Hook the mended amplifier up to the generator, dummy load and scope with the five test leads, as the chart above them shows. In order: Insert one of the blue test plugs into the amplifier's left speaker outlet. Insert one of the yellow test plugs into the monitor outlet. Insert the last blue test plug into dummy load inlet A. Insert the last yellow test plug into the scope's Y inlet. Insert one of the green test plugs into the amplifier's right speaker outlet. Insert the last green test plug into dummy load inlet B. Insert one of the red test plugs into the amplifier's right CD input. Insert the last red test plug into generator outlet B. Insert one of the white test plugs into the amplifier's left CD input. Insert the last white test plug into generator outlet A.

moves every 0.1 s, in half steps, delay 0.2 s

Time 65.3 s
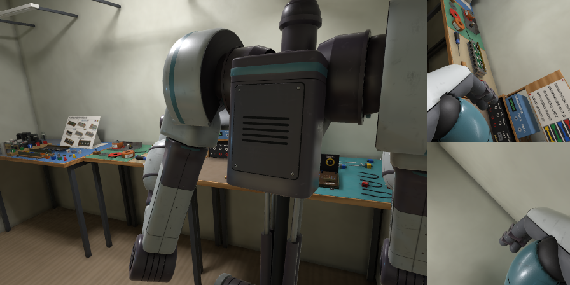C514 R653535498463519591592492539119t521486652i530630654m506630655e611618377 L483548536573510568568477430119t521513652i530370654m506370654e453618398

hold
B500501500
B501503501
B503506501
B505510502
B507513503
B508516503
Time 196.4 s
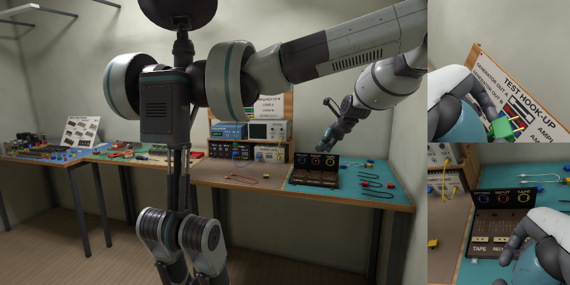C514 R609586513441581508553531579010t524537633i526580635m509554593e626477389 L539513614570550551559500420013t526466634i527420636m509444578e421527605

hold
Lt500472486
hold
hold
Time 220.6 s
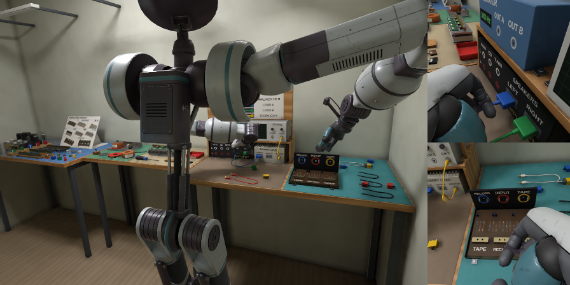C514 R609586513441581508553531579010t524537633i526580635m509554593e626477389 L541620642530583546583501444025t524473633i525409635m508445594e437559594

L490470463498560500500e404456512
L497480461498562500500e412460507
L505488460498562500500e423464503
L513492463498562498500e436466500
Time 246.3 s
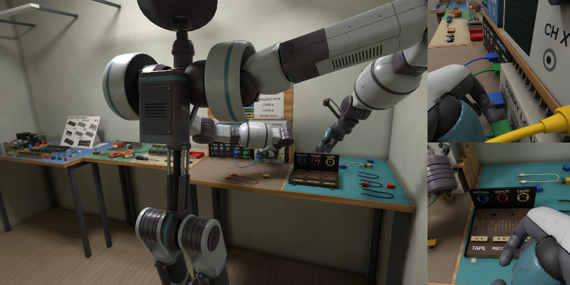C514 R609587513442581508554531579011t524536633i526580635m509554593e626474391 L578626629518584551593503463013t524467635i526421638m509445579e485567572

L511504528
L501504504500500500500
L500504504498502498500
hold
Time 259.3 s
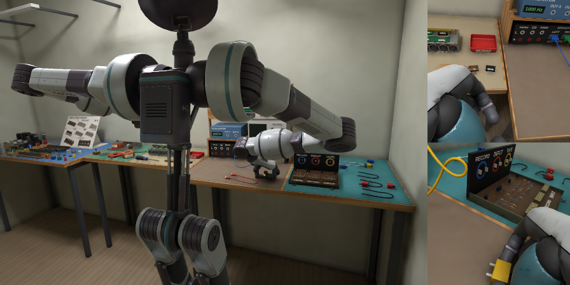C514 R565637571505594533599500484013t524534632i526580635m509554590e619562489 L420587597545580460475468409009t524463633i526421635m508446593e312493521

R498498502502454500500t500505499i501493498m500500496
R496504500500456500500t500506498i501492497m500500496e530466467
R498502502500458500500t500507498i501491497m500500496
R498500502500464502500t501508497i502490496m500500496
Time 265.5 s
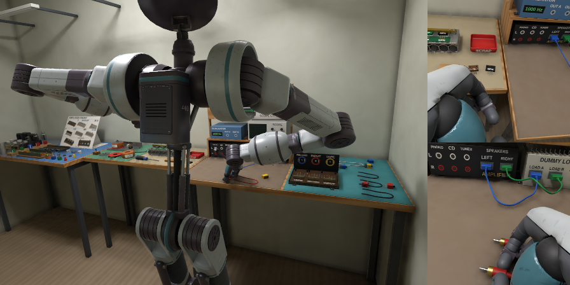C514 R513638575463589527559500581000t526543631i527570633m509554581e618559494 L420587597545580460475468409009t524463633i526421635m508446593e312493521

Ri499485492
hold
hold
R500498500
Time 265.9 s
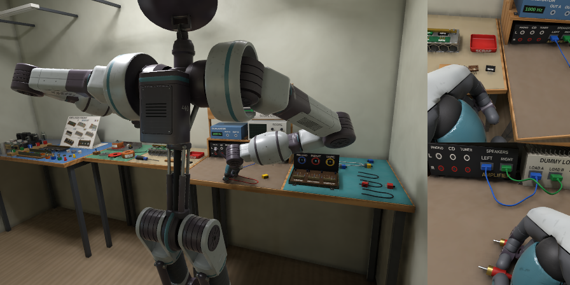C514 R513637575463589527559500581000t525544631i528569634m509556579e618559494 L420587597545580460475468409009t524463633i526421635m508446593e312493521

R498492502
R489478507498504500500t501515493i501486492
R478464513498512502500t501511495i500490494m500500499
R463450524496522503500t500507497i499493496e463508554
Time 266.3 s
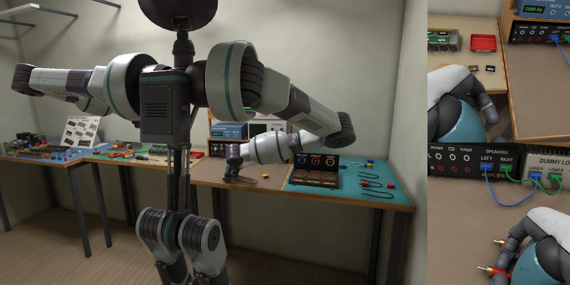C514 R513637575463589527559500581000t525544632i529569634m509556579e619559494 L420587597544580460475468409009t524463633i526421635m508446593e312493521

R449444536494532503500e440516575
R435442553493542505500t502509496i502491496e414528594
R431446566491548505500t502511494i502490494e395536598
R438458577491552507500t502513493i502488493m500500501e386538593
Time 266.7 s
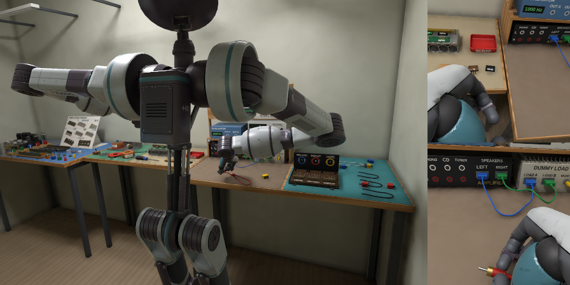C514 R506627580465589529570504571000t525544632i527570634m509556578e611561504 L420586597544580460475468409009t524463633i526421635m508446593e312493521

R451468589493554509500t502515492i502486492e385534581
R468488597495556509500t502517491i503485491e391532565
R483502603495556509500e399528552
R497512608497554510500t502518491i503484491e406522543
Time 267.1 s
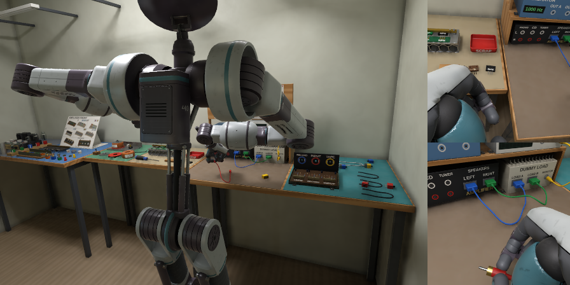C514 R494618597472589536591512540000t525544632i527569634m509556578e589568522 L420587597544580460475468409009t524463633i526421635m508446593e312493521

R507520610499552510500i502483490e411514539
R511528608499550510500e415508536
R515530605499546510500e417502534
R518534597501538508500e426496531
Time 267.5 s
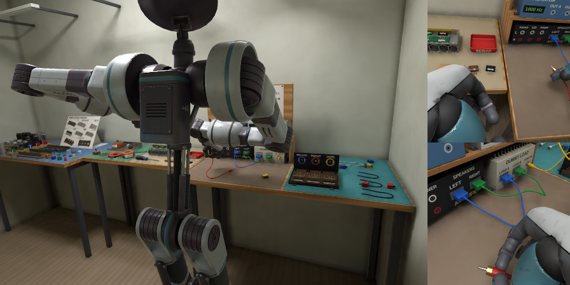C514 R493620619480589542598521502000t525544632i529570635m509556579e569573532 L420587597544580460475468409009t524463633i526421635m508446593e312493521

R520536585501528504500e444480533
R522532569504518502500e466466534
R520526553504510500500e484462528
R516518534e493470521
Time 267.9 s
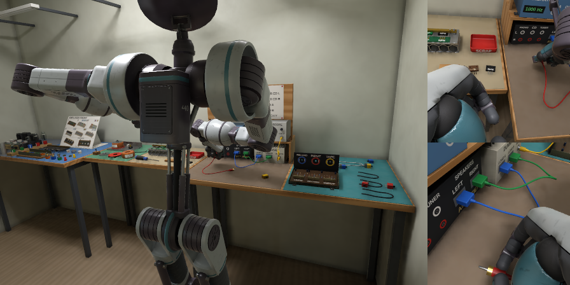C514 R496627640487588545593526474000t525544632i527570635m509556579e553571540 L420587597544580460475468409009t524463633i526421635m508446593e312493521

R512514520502502500500e499482512
R507504511e501490506
Rt503516492i503485491
Rt503512494i502488494m500500499
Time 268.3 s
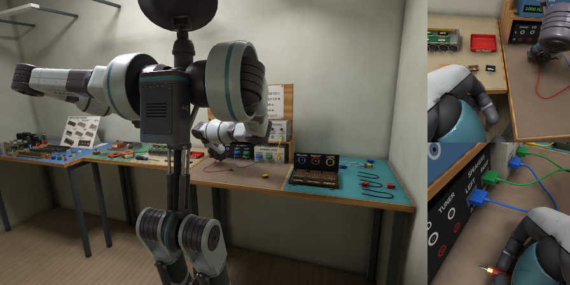C514 R500632648489588547591527470000t525544632i527570635m509556579e550565545 L420587597544580460475468409009t524463633i526421635m508446593e312493521

Rt502508496i501492496m500500498
Rm500500499
hold
Rt502508496m500500501
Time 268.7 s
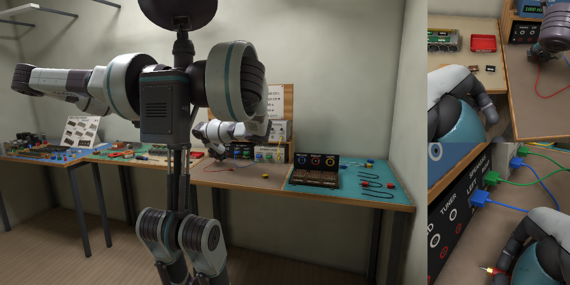C514 R500632649489587547591527470000t525544633i527570635m509556578e550565545 L420587597545580460475468409009t524463633i526421635m508446593e312493521

hold
hold
R503500508
R506498517498502502500
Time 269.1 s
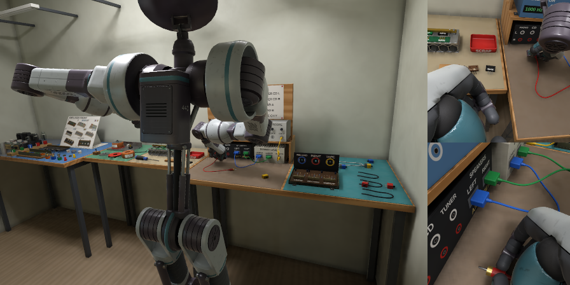C514 R500632649489587547591527470000t526544633i527570635m509556578e550565545 L420587597545580460475468409009t524463633i526421635m508446593e312493521

R512494532496502501500
R517492542496502501500
R519494543496502501500
R514496536t502510495i502491495
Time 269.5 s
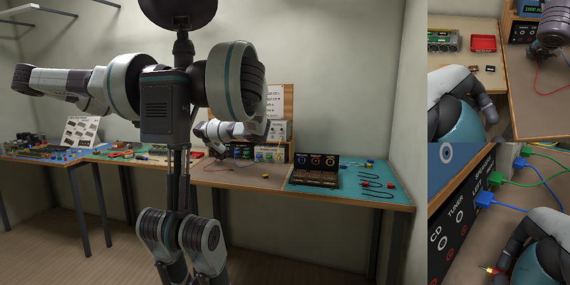C514 R501631652489588546591528469000t526544633i527570635m509556578e548563546 L420587597544580460475468409009t524463633i526421635m508446593e312493521

R511498526t501512494i502489494
R508496519500500500500t502514493i503487493
R506498513t502513494
R505500509t501509496i501492496e495488505
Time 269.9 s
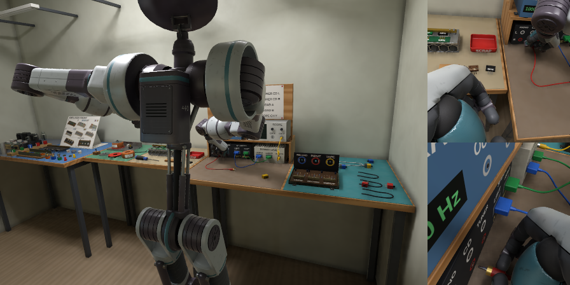C514 R504631660489589544590528468000t526544633i527570635m509556578e542560549 L420587597544580460475468409009t524463633i526421635m508446593e312493521

R501500506t502509496i499491495e498490504
R503498508t502511495i499489494e498494504
Rt503513494i501488493
Rt504515492i503486492
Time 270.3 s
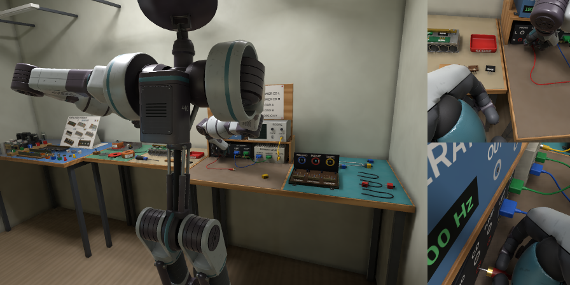C514 R505630662489589544590528467000t525544633i528570635m509556578e541558550 L420586597545580460475468409009t524463633i526421635m508446593e312493521

Rt504516492i503485491
Rt504518491i503483490
Rt504518490i500483489
Ri500483489
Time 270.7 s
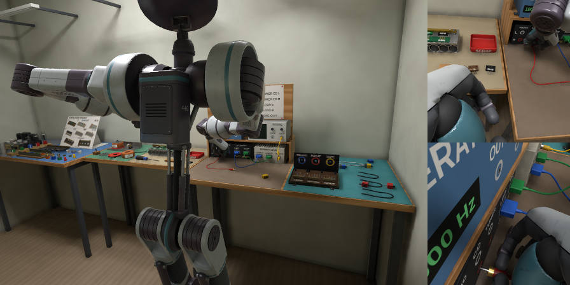C514 R505630662489589544590528467000t525544633i532569636m509556578e541558550 L420587597545580460475468409009t524463633i526421635m508446593e312493521

R500502500i503484490
R498502498
R499502496
R496502487t503516491i503486491
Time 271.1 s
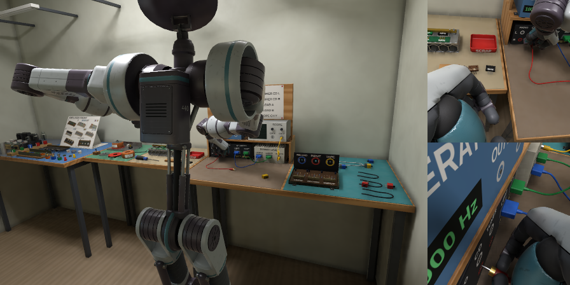C514 R505630663489589544590528467000t525544633i527569635m509556578e541558550 L420587597545580460475468409009t524463633i526421635m508446593e312493521

R493500477t503512494i502490494m500500499
R488500468t502508495i501493496
R487500462
R486500466m500500501
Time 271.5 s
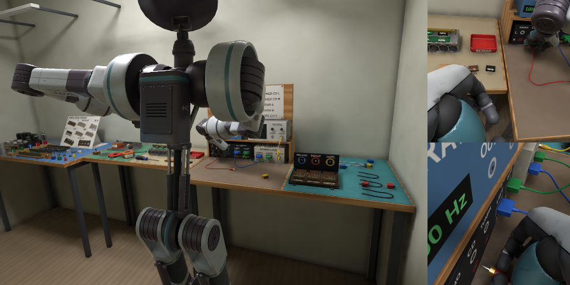C514 R504630660489589544590528467000t526544633i528569635m509556578e543559549 L420587597545580460475468409009t524463633i526421635m508446593e312493521

R491500475t501510495i501492496
R494500485t502512494i502491495
Rt501509496i501493497
hold
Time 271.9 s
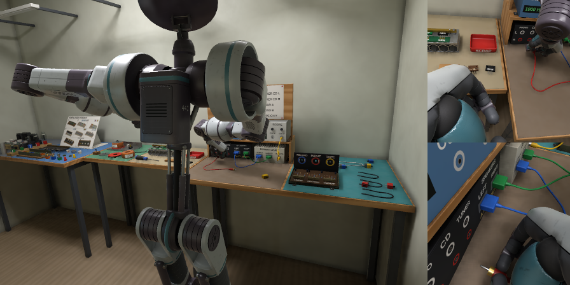C514 R502630653489589544590528467000t526543633i527569635m509556578e547562547 L420587597545580460475468409009t524463633i526421635m508446593e312493521

hold
hold
hold
hold
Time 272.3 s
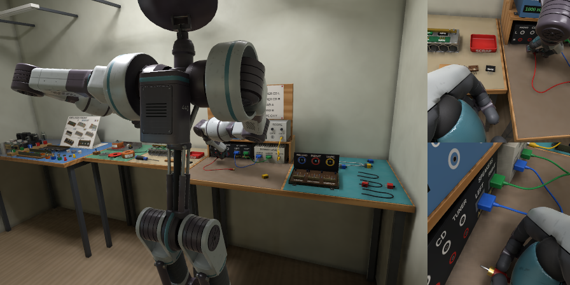C514 R502630652489589544590528467000t527543633i527569635m509556578e547563547 L420587597545580460475468409009t524463633i526421635m508446593e312493521

R503500506496496501500
R508500515492494503500e497482510
R513498528489490505500e494464519
R516500534485488506500t501510495i502492496e489454523
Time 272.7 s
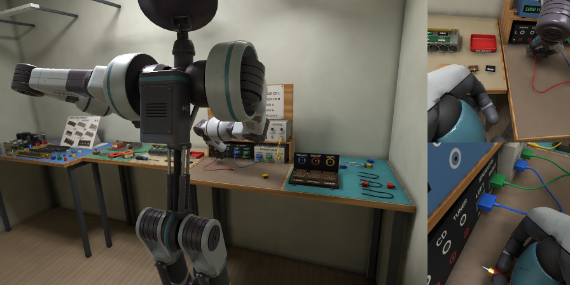C514 R502630653488590543591528468000t527543633i527569635m509556578e547562547 L420587597545580460475468409009t524463633i526421635m508446593e312493521

R516498534487488506500e483464520
R513500526492492503500t501512494i502490495e482480512
R508500519t501514493i502488493e485488508
R506500513t501513493i501489493
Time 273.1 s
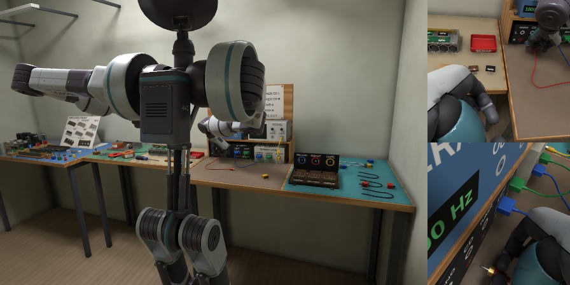C514 R505631659481592533592528472000t527544633i528570635m509556578e544555551 L420587597544580460475468409009t524463633i526421635m508446593e312493521

R505498509t501509495i501493496m500500499
R503496508
R501498506
R501502504m500500501
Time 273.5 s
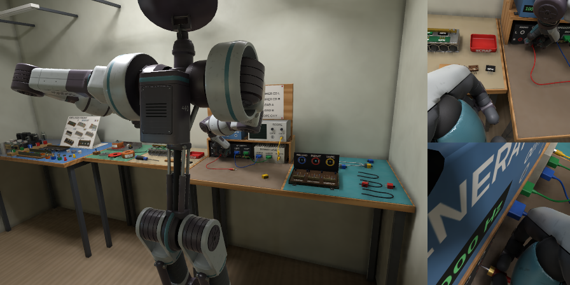C514 R506631662481593531592528473000t526544633i527570635m509556578e542553553 L420587597544580460475468409009t524463633i526421635m508446593e312493521

hold
hold
Rt501511494i501491495
Rt501512494i502489494
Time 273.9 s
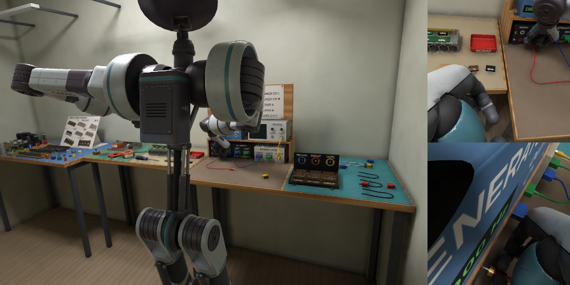C514 R506630663481593532592528473000t526544633i527570635m509556578e541553553 L420587597545580460475468409009t524463633i526421635m508446593e312493521

Rt502515492i503487493
R501500504t503521488i504482489
R503500508t503524486i504479486
R503498510t504526483i504476483
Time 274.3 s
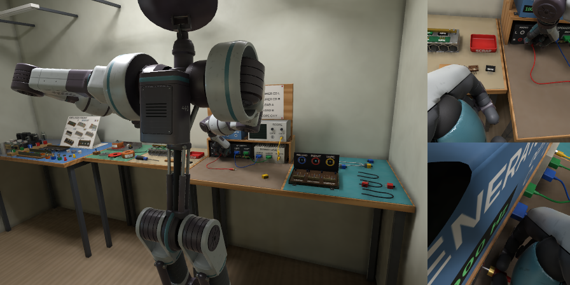C514 R506631663481593532592528473000t526544633i529570635m509556579e541553553 L420587597545580460475468409009t524463633i526421635m508446593e312493521

R505500511t504529481i506474481
R505502511
R505500511
hold
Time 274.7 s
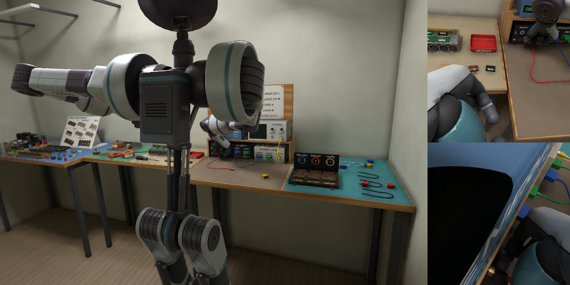C514 R506630664481593532592528473000t526544633i527570635m509556579e539552553 L420587597545580460475468409009t524463633i526421635m508446593e312493521

R505502509
hold
hold
R502502502t503522486i504479487 Li500499500
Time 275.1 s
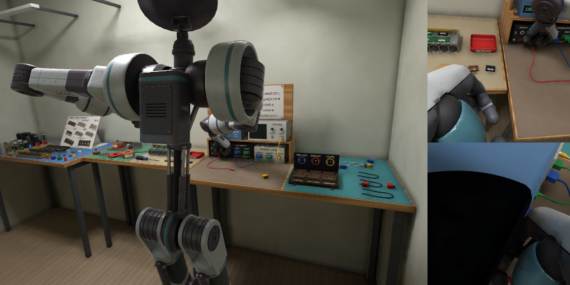C514 R507630665481593532592528474000t526544634i527570635m509556579e538552554 L420586597545580460475468409009t524463633i526421635m508446593e312493521

R500502500t501508496i501492496
Rt500499500i499500500
Ri500501500
Rt500499500
R500502498t500499500i500502500
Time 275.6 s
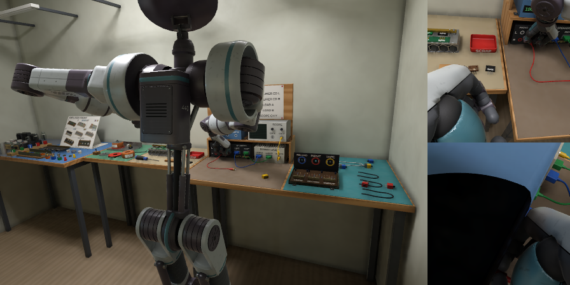C514 R507630665481593532592528473000t526544634i527570635m509556579e538552554 L420587597545580460475468409009t524463633i526420635m508446593e312493521

R499498494504502499500t500497500i499504500
R497492488508506497500t499493500i498508500m500499504 L502500500
R493478473515506496500t499492500i499508500m500498508 L514502502502502500500
R487464460517504496500t499496500m500498509 L530506506504502500500
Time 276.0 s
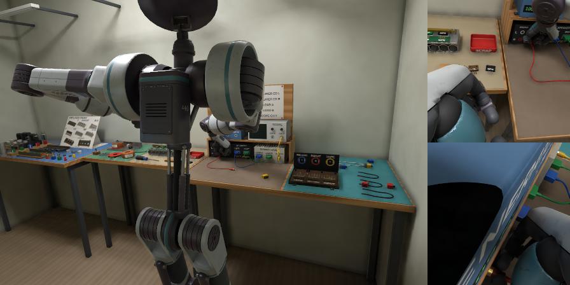C514 R506630664482592534592528473003t526541633i527573635m509556579e540552553 L420587597545580460475468409009t524463633i526420635m508446593e312493521

R485452442517498496500t499500500i500502500m500499509e577506477 L555514509506504501500
R487444428512490497500m500500506e586498474 L577522513510506501500
R500444417506484499500m500501504e599496468 L599526518514508502500
R519450414502478500500e608496461 L612530522514508504500
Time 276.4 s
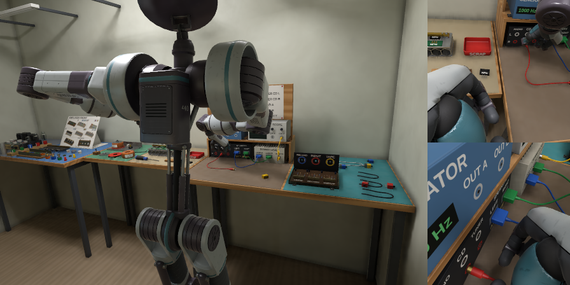C514 R504621655485588545593528476010t525536633i526580635m509554590e552555549 L428589599543581461473471408009t524463633i526420635m508446593e313496526

R547462411502476502500e619494448 L618532521514510504500
R569468414502476502500m500500501e627490435 L618530523516510502500
R585478416500476502500e626488423 L618530521518508502500
R591486416498476502500e621486414 L617532518516508502500
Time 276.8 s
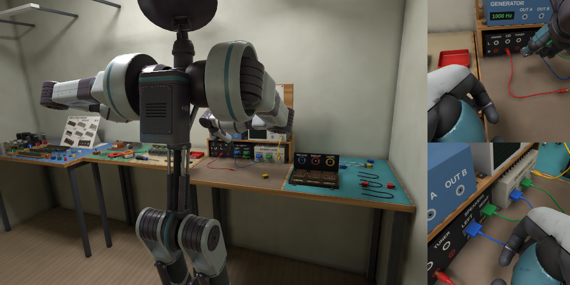C514 R510611636479586546595528491010t525537633i526580635m509555592e575554541 L452596604539586466467479408009t524463633i526420635m508446593e321511544

R593486419500476502500e618480406 L616530520516508502500
R595488419500476502500e613478399 L614534520516508502500
R595492419500476502500e606476392 L611538518516508502500
R594488421502478502500e599470385 L605540517514508502500
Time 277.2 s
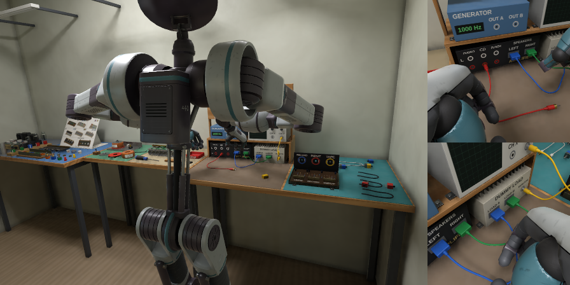C514 R528607618470586543595529508010t525537633i526580635m509554593e601550523 L477602609536590474461489409009t524463633i526420635m508446593e336527563

R594486421502478502500e591466378 L593544513512506501500
R593488419500478502500e582464371 L580550508508504501500
R593488419500478502500e573460366 L566554504506502501500
R592486421502478502500e565456361 L556554503
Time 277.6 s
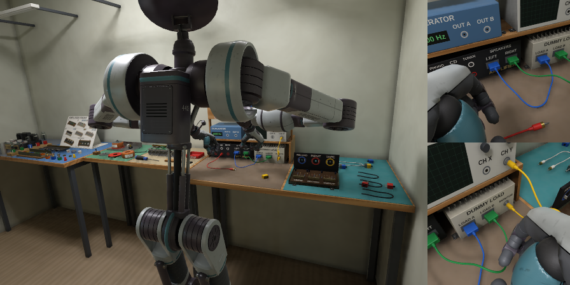C514 R548605601463585538592530524010t525537633i526580635m509554593e622545499 L498611612533592480456496410009t524463633i526420635m508446593e354542576

R593490419502478502500e556454358 L544554499
R591488418502478502500e544450356 L536546498502500500500
R587482416502478502500e532446355 L526530501
R583484413502476502500e522446356 L514522498502500500500
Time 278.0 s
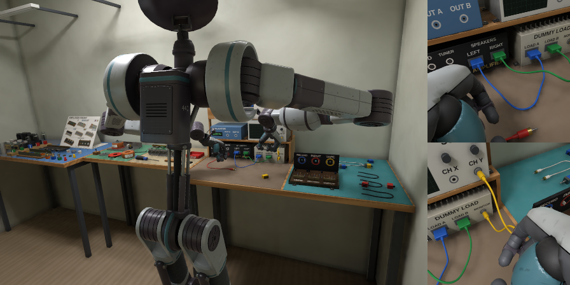C514 R567602583456584533587530539010t525537633i526580635m509554593e636536470 L510622613533592481455497411009t524463633i526420635m508446593e366552580

R580486409502476502500e512446356 L504512499
R576480407502478502500e501444359 L502504500
R570476404502478502500
R563478401502478502500
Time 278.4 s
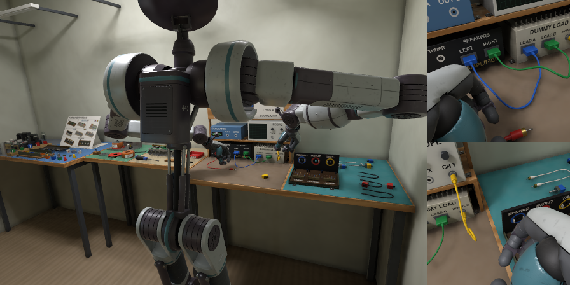C514 R584599564451583526579530554010t525537633i526580635m509554593e642524439 L513626613533593482455498411009t524463633i526420635m508446593e370556580

R557476398502478502500
R553474396500478502500
R549472393500478504500
R545474395500478504500
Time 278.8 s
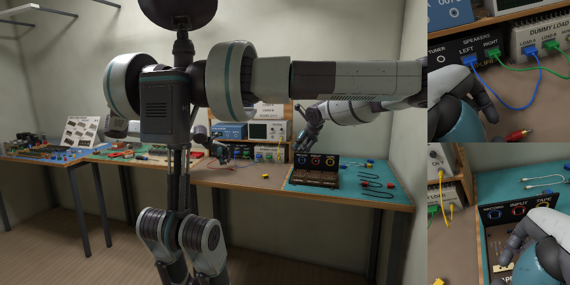C514 R597594542446582519569530566010t525537633i526580635m509554593e638512410 L513626613533593482455498411009t524463633i526420635m508446593e371556580

R540476404502480502500
R532480419500482502500e459470422
R523486442500488504500 L500500500
R514490465500492504500
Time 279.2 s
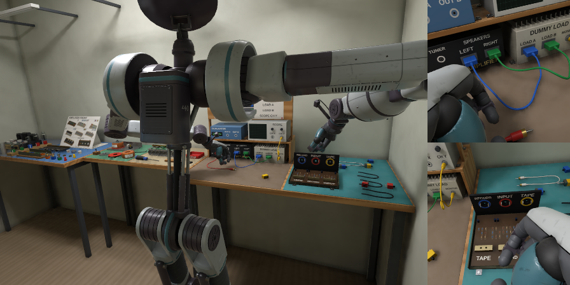C514 R606588520443582511558530576010t525537633i526580635m509554593e629501387 L513626613533593482455498411009t524463633i526420635m508446593e371556580

R508496485
R502500496498498500500
hold
hold
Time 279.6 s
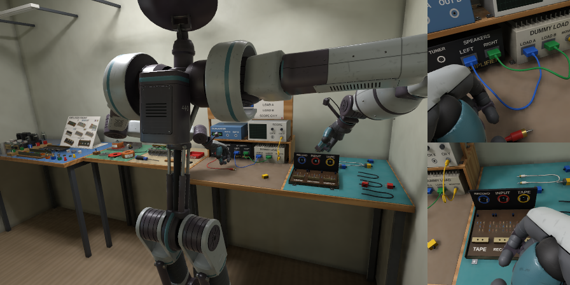C514 R609586513442581508553531579010t525537633i526580635m509554593e624499379 L513626613533593482455498411009t524463633i526420635m508446593e370556580

L506504499
L512512499
L522522499
L526528499
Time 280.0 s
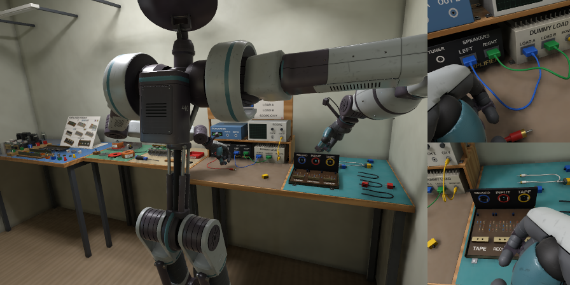C514 R608586513442581508553531579010t525537633i526580635m509554593e624499379 L514627613533593482455498411009t524463633i526420635m508446593e371556580

R500500500 L525532497
L518532498
L510528497
L504522499
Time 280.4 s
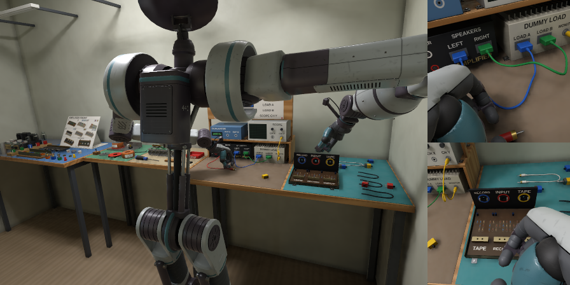C514 R609586513442581507553531579010t525537633i526580635m509554593e624499379 L519633613533593482455498411009t524463633i526420635m508446593e376561581

L500514500
L500508500
hold
L498506500t500501500
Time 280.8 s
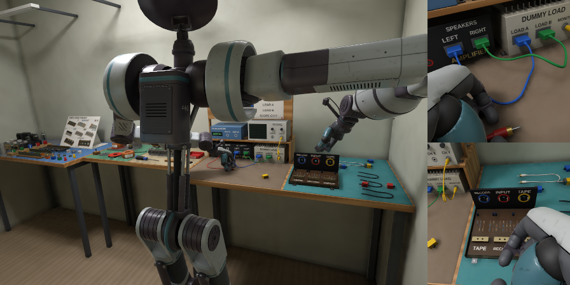C514 R608586513442581507553531579010t525537633i526580635m509554593e624499379 L520637612533593482455498411009t524463633i526420635m508446593e378564580

Li499500500
hold
hold
Lt500499501i500502501
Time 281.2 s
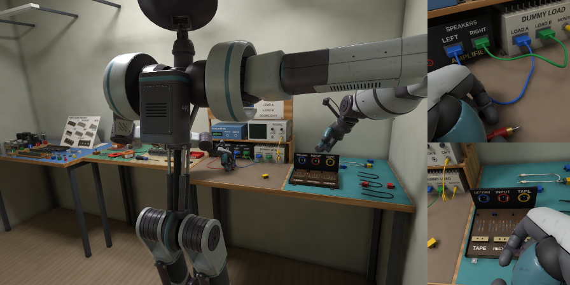C514 R608586513442581507553531579010t525537633i526580635m509554593e624499379 L520637612533593482455499411010t524463633i526420635m508446593e378564580

Lt500496501i501504501
L498504500
Lt499496500i500505500
L500504500i500505500
L500502500t499498500i500505500
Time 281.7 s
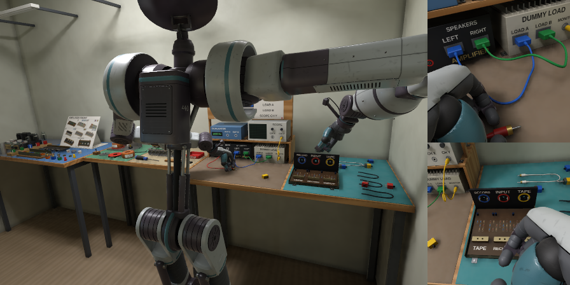C514 R608586513442581507553531579010t525537633i526580635m509554593e624499379 L520637612533593482455499411005t525460633i527423635m508446593e378564580

Lt500498500i501505500
Lt500497500i501505500
L500504500t500497498i501504498m500500499
Lt501490495i502509494m500501496
